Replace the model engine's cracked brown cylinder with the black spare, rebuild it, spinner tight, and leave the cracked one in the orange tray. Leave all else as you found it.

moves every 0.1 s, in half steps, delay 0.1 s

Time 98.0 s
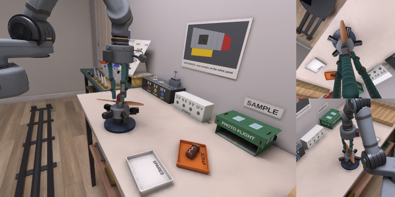C521 R480557393501600500445500584036e440439393

R500500500500380500500
R500500500501380502500
R502500499502380501500
R500500500502380499500
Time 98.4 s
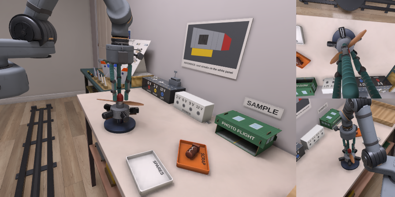C521 R480557393500600500400500510036e441438392

R500500500502380499500
R498500501500380500500
R500500500500380500500
R502500499502380499500
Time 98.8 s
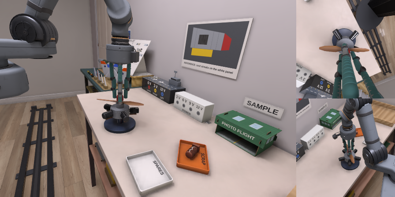C521 R480557393500600500430500428036e442438390

R500500500502380501500
R500500500501380502500
R500500500500380500500
R500500500502380499500
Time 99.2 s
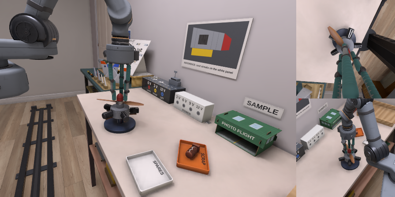C521 R480557393500600500512500401036e444437388

R500500500502380501500
R500500500501380502500
R500500500500380500500
R500500500502380499500
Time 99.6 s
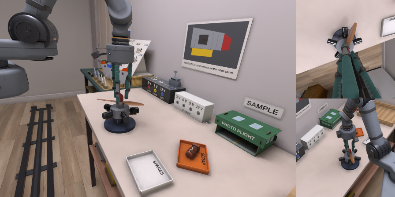C521 R480557393500600500585500448036e445436385

R500500500502380499500
R500500500500380500500
R500500500500380500500
R500500500501380502500
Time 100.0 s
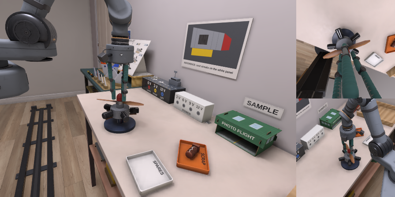C521 R480557393500600500594500534036e445436382

R500500500501380502500
R500500500502380499500
R500500500502388499500
R500498500500428500500
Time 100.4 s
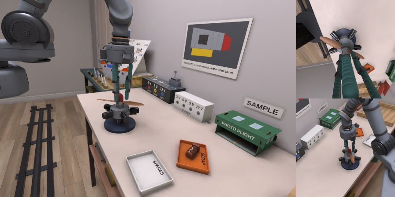C521 R480557393500600500532500595036e446436379

hold
hold
hold
R500500500500538500464
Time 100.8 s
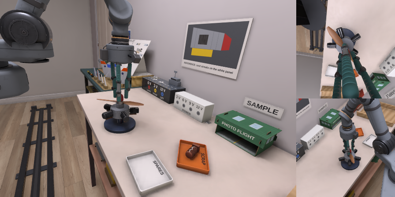C521 R480556393500600500501500600036e446436379

R500500500500578500500
R500502500500602500500
R500502500500614500500
R501502502500618500500
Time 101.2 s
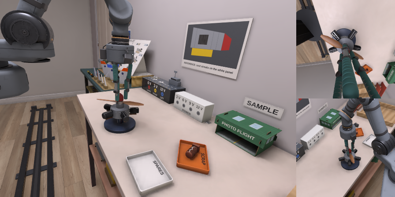C521 R480556393500600500547500588028e446436380

R501502502498620501500
R501502502498620501500
R501502502500620500500
R501502502498620501500
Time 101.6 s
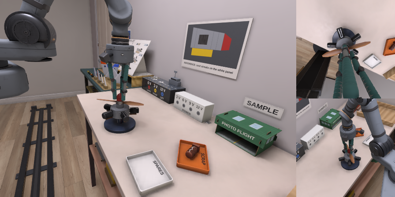C521 R480556393500600500598500519026e445436382

R501502502498622501500
R501502502498622501500
R501502502498620501500
R501502502498620501500
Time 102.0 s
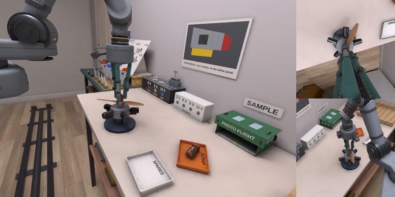C521 R480557393500600500576500435026e444436385

R501502502498620501500
R501502502498620501500
R501502502499620502500
R501502502499620502500
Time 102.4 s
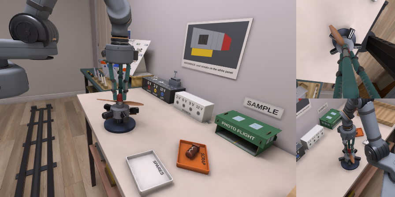C521 R480557393501600500497500400026e443437387

R501502502499620502500
R501502502499620502500
R501502502499620502500
R501502502501622502500
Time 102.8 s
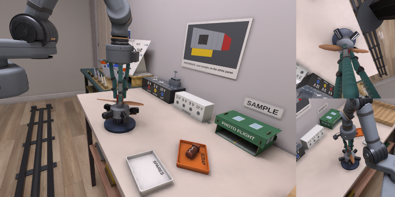C521 R480557393501600500420501440026e442437390

R501502502501620502500
R501502502499620502500
R501502502501620502500
R501502502501620502500
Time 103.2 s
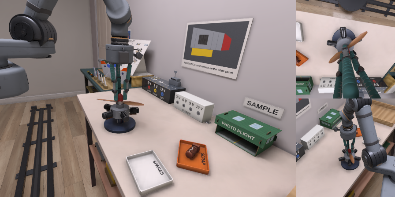C521 R480557393501600500403501525026e441438392

R501502502499620502500
R501502502501620502500
R501502502501612502500
R501502502501572502500
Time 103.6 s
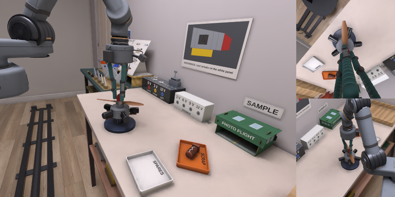C521 R480557393501600500459500591026e439440393

hold
R501502502501504502500
hold
hold
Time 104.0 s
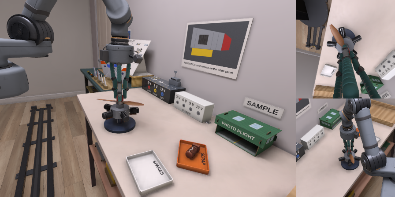C521 R480557393501600500490500599026e439440394

R501502502501462502510
R501502502501424502500
R501502502501398502500
R500500500502386499500
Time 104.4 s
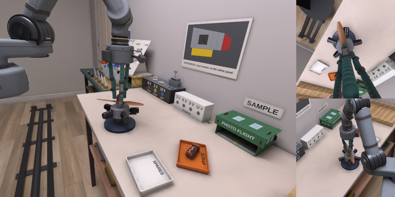C521 R480557393500600500455500589036e439440394

R499498498502380499500
R499498498500380500500
R500500500500378500500
R500502500502378501500
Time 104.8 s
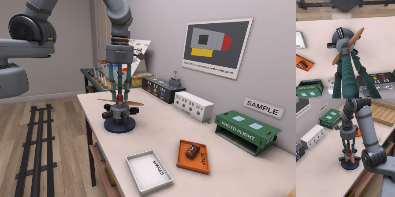C521 R480557393500600500402500521036e440439392

R500500500502380501500
R500500500500380500500
R500500500500380500500
R500500500502380499500
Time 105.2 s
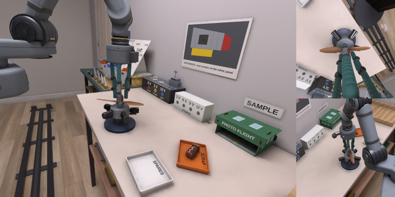C521 R480557393500600500423500437036e442438391

R502500499502380499500
R500500500501380502500
R500500500501380502500
R500500500502380501500
